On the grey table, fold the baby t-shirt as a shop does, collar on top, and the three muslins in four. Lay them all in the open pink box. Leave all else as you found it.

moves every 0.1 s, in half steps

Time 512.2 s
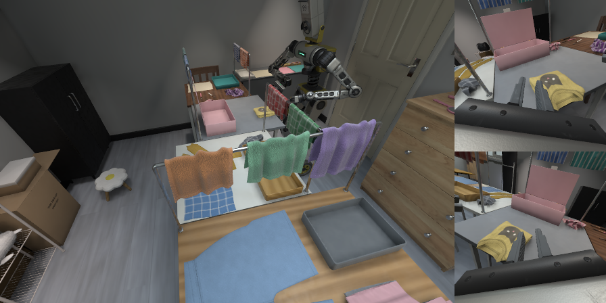C539 R581665646418515445444457571022e606647745 L592665597402519511518539590021e716643578

R500474500e501462498 L500474500e500464509
R500488500e501478498 Le500480509
hold
hold
hold
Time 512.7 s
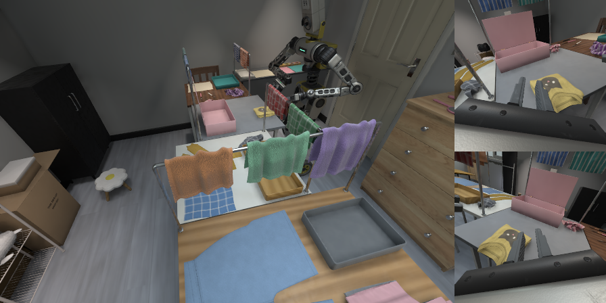C539 R582662646418515444444457571022e606642745 L592662597402519511518539590021e716638579

L500498500
R500500500500502500513 L500498500500498500514
R498500499501502498500 L498500499501498498500
R498502499502502496500 L497502501502498496500
R496504498501504494500 L493504501503496495500
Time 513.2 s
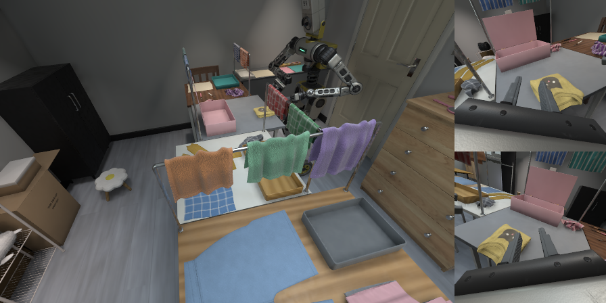C539 R581662646418517446444457571035e606643745 L592662597403520510517538591035e716639579

R495508497500508491500 L491506500502492492500
R489510495500510487500 L488510501504490488500
R487514495502514483500 L484512501505488485500e471518481
R487516495502516479500 L481514502507486481500e463522479
R486516493501516476500 L481516502508486479500e462528492
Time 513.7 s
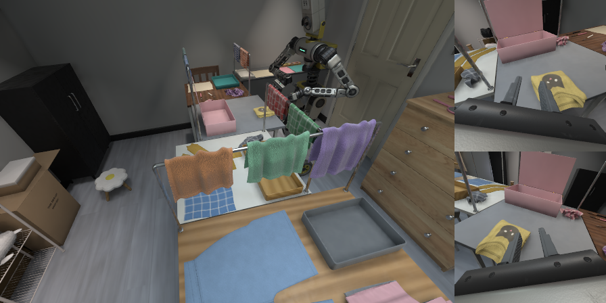C539 R578665645416529455447464577035e607646739 L588665597405532501512532594035e709643576

R486516493501516476500 L483518503507486477500
R488518494501516476500 L485516504507486477500
R490518493501514476500 L489516504509488478500
R495516493499512475500 L491516504512488477500
R496516494499512475500e497506476 L493516505512490477500
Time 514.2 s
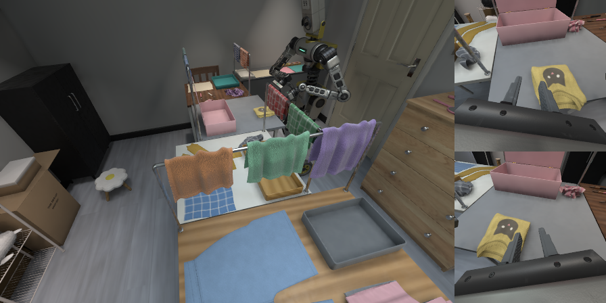C539 R575670643419549467451476584035e607650732 L584670598415552493506522597035e698651578

R496516494499512475500e495506475 L493516505511490479500
R496516494499512475500e497506476 L496518504509490478500
R496516494497512474500 L496516504512490477500
R496516494497512474500 L495516506512490477500
R499516493497512474500 L495516506512492477500
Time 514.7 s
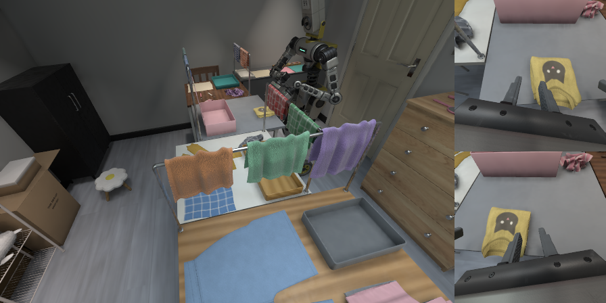C539 R574674641430567475457488589035e606651725 L583674599429570492500511599035e688657582

R499516493497512474500 L495516506514492478500
R499516493497510474500 L496516504513490479500
R499516493497510474500 L497516505513490479500
R499516493496510473500 L496514507514492478500
R498514490496510473500 L496514507514492478500
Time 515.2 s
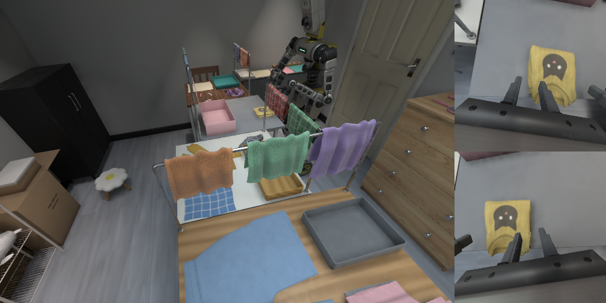C539 R574679639447583479465501594035e607653720 L582679601445584497493499600035e676661588

R498514490496510473500 L496516507514492478500
R500514491496510473500 L496516507516494477500
R502514492494510472500e496498487 L496514507516494477500
R501514494495508475500 L499512506514494480500
R499512493496506478500 L499512506513494484500
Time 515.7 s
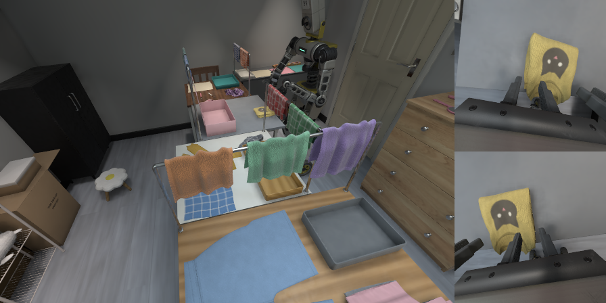C539 R574683637468593479476513596035e606653715 L581683603464593507485487598035e666662592

R501510494496504482500 L498510504512496486500
R500506496496504485500 L498508504508498488500
R501504498496504489500 L499504502506498492500
R501502498498502495500 L501502503
L502502501501500498500
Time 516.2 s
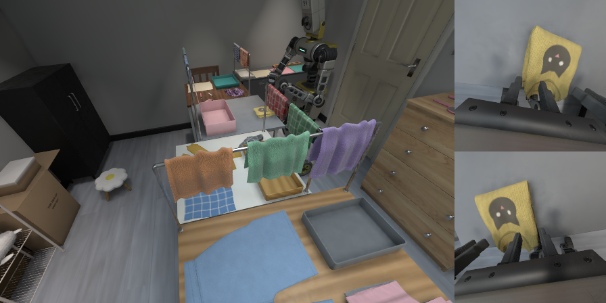C539 R574685635480595477481519596035e607654713 L581684604472595513481481596035e661663593

L500502500
hold
hold
R498504499499500497500 L500504500501500498500
R498510499 L497508501502500496500
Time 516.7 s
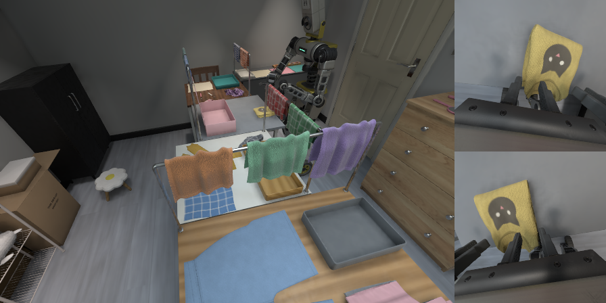C539 R574685635481595477481519596035e607654713 L581685604474596514480481596035e661663593

R499516497498498495500 L497516501504500496500
R499522497499498493500 L497520501504502496500
R497524496499498493500 L497524501503502495500
R499524497498500495500 L497524501503500495500
R499524497499500497500 L499524502502500496500
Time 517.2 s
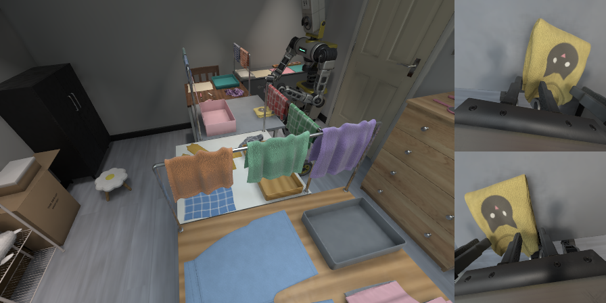C539 R574691635486596476482521596035e607654713 L580691604478596517480479596035e660663594

R501524498 L499524502
R502524496 L501524503
R501524498 L501524503
R500518500 L500518500
R500512500 L500512500
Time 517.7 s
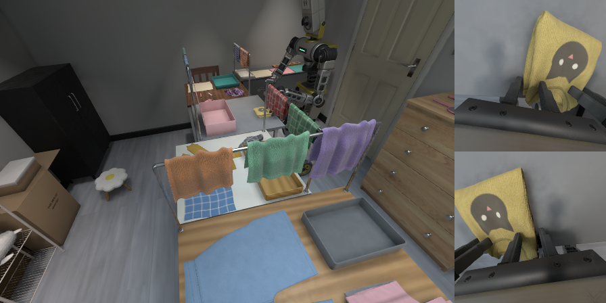C539 R574697634486596476481521596035e609655713 L580697605479596517480479596036e661663594

L500506500
hold
hold
R500500500499500497497 L500500500501500498497
L500500500503500499496
R498500499498500499497 L499500502502500501497
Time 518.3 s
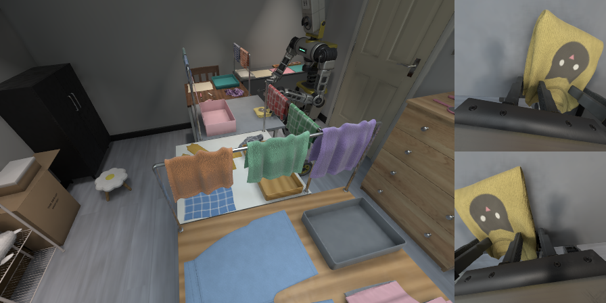C539 R574698634488596476481522596032e609655713 L580698605479596518480478596032e661663594

R499500497497500501500 L498500504502500501500
R500502496496500500497 L500502504504500500497
R501502494496500500500 L500502504506500501500
R502500496496500500497 L500502504505500503497
R502500496494500499500 L499500506504500502500
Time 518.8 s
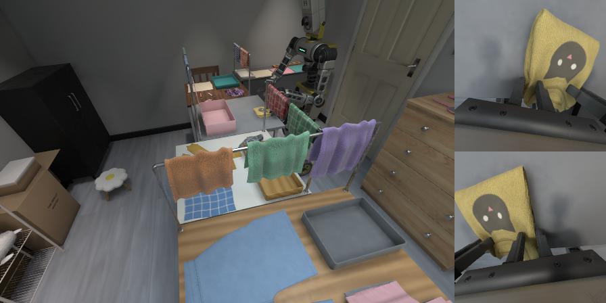C539 R574698633487595472481525595023e610655714 L579698606478595522481474595024e662663594

R500502496495500497497 L499500506504500500497
R501502494495500497500 L497502505506500501500
R501500494496500500497 L498502504504500500497
R502500496496500500500 L501502503503500499500
R501502498498500499497 L499502502502500501497
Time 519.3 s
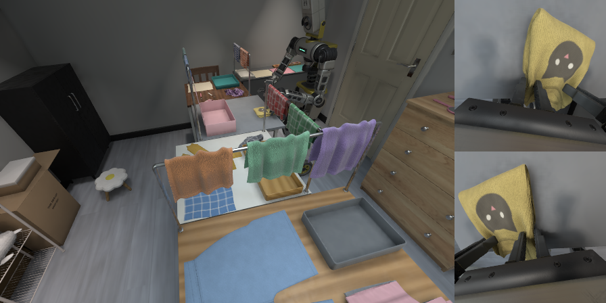C539 R574698632489594468482530594018e611656714 L579698607477594525481470593018e662663595

L499502502502500501500
R498500499500500500497 L500502500500500500497
L500502500500500500500
R500500500500500500497 L500502500500500500497
hold
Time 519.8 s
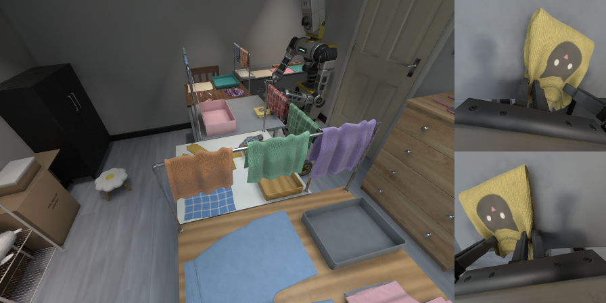C539 R574698632489594467482530594010e611656714 L579698607477594526481469593010e662663595

R500502500500500500497 L500502500500500500497
hold
R500504500500500500497 L501502498498500499497
hold
L499504497
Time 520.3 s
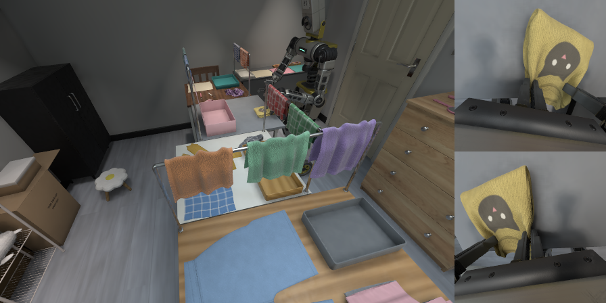C539 R574697631489594467482531593005e611656714 L579697608477594526481469593005e662663595

R499502502
R499498502 L499498497
R497492501500500500504 L499492497500500500504
R497482501 L497482496
R496472500 L495472497
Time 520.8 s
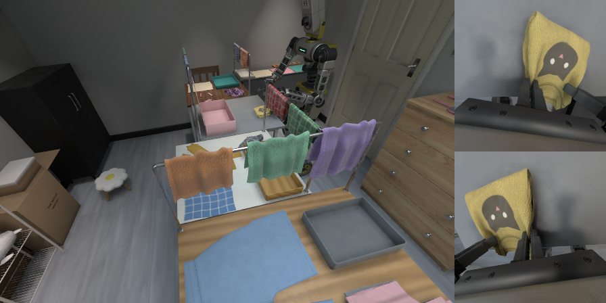C539 R574695632489594467482531593005e610655714 L579694607477594527481469593005e661663595

R494470499 L494468499
R492470498 L492470498
R489470499501500503500 L490470497499498502500
R489470499500502504500 L488472496500498504500
R487472498499502506500 L487472495499498506500
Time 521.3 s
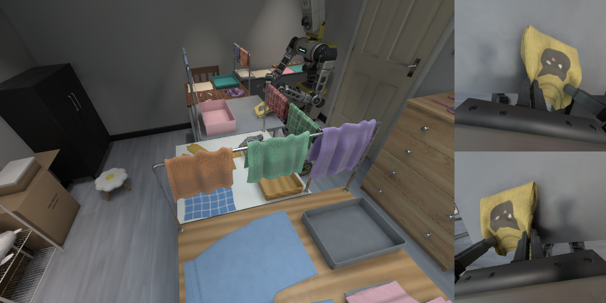C539 R571686631486593467482531593005e607654713 L576686607475593526481469593005e657662594

R486474497498502508500 L487472495498498508500
R486480497499502506500 L488480496497498505500
R491486500500502504500 L490488497498498504500
R496494500 L494494499
hold
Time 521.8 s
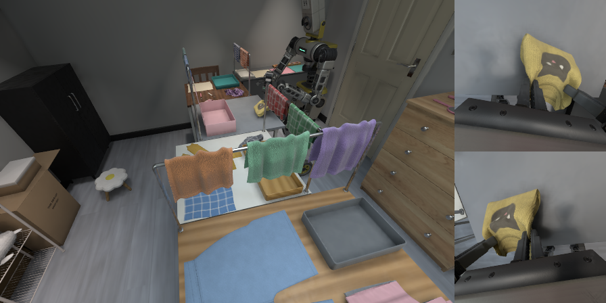C539 R569682631482592466482530594005e606653712 L574682606471592524481469593005e655662594

hold
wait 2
R499498502 L500496500
R497494501 L498492499
R494486499499500502500 L495488497501500503500
R490480497 L490482497
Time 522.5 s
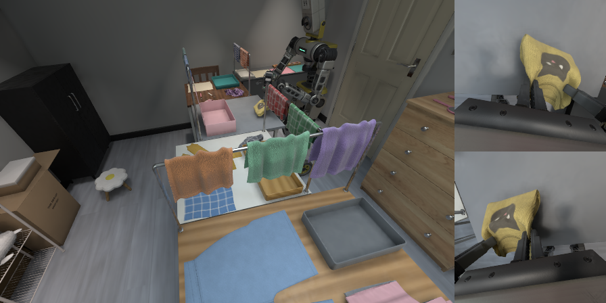C539 R568681631482592466482530593005e605653712 L573681606470592525481469593005e654662594

R486474497500502504500 L486474497498498504500
R483470498500502504500 L482468495498498504500
R480464499500502504500 L479464496500498504500
R476458499500502504500e472484493 L477460497499498506500
R472456497500502504500 L475458496499498506500
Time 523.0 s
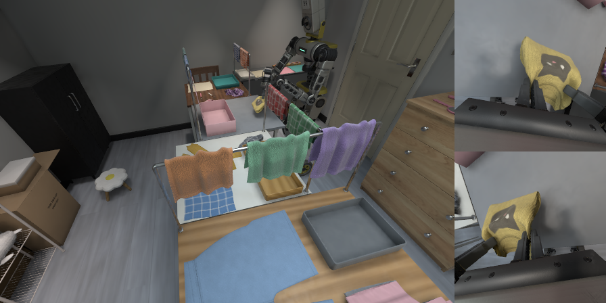C539 R563672630477591466482530594005e600650710 L568672605466591524481469593005e647661594

R470458498500502504500 L471458496500498504500
R470460498500502504500 L469460495500498504500
R470462498499502506500 L469462495500498504500
R470464498 L469464495500498504500
R467466499502500505500 L468466497500498504500
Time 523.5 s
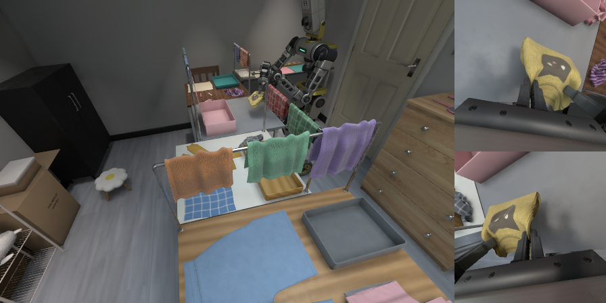C539 R555661629473590466482530594005e594645706 L560661604462589523481468593005e636657593

R465468498502500505500 L465468498500498504500
R465470498500502504500 L465470498500498504500
R464472500500502504500 L463470497
R463470502 L463470497500500504500
R461472502501502503500 L462472499502498505500
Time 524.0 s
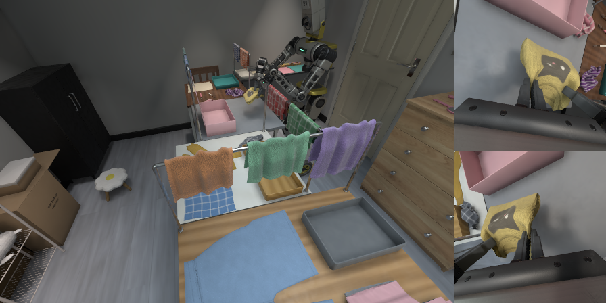C539 R545652629469589467481528594005e588640703 L550652604458588523481467593005e626652593

R459472502503502504500 L460472500
R459472502502500505500 L458472499500498504500
R459474502 L457474501500498504500
R458474503501502503500 L456474502502498505500
R455476504502502505500 L456474502
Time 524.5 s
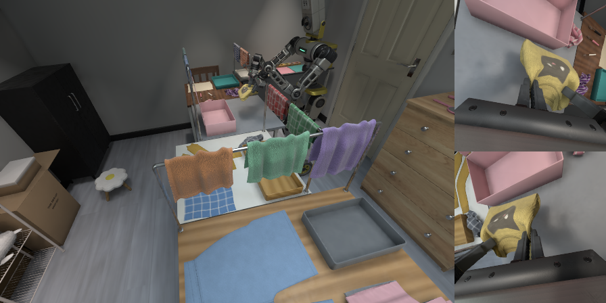C539 R533645629466589468482527595005e582633700 L538645604455586524481465592005e617646593

R453476503 L454476502501500503500
R453476505501502503500 L454478502501500503500
R453478505503502504500 L453480503503498504500
R451482504 L451480504502498505500
R450482506503500504500 L449482503
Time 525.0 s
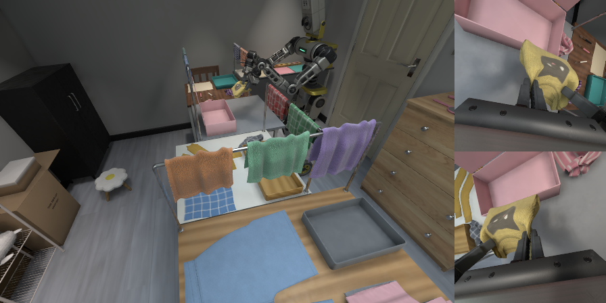C539 R520639630463588470481525595005e578625697 L525639605452584525482463591005e608637593

R452484507 L451484504501498503500
R455486504501502503500 L458486503
R462490505501502503500 L462490503501500503500
R469492504501500503500 L468492502503500504500
R476494503 L475494501
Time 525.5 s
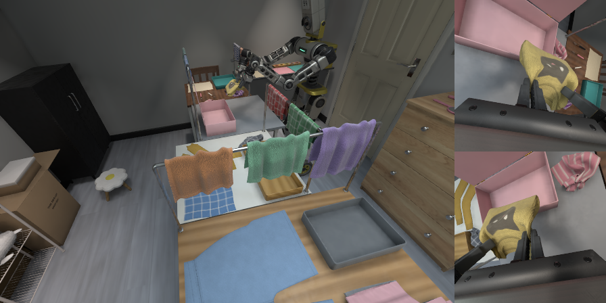C539 R509635631462588471481523595005e574617695 L514635606451583526482461590005e602629594

R483496503502500501500 L484496501
R490500502 L491498500
R495500502 L496500500
hold
hold
